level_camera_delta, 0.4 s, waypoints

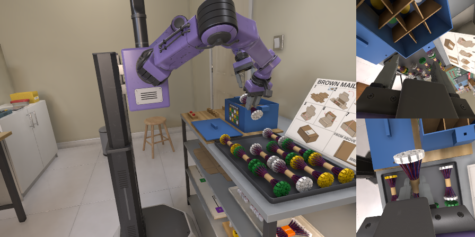R 301 227 876, -9 88 46, 98 0 20, 17. L 350 156 1073, 13 91 -41, 81 -33 -48, 68. Base. Camera 407, -2 29 96, 100 7 0

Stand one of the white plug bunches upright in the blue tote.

R518453518533500507491 L464461410463502497500 B500500500
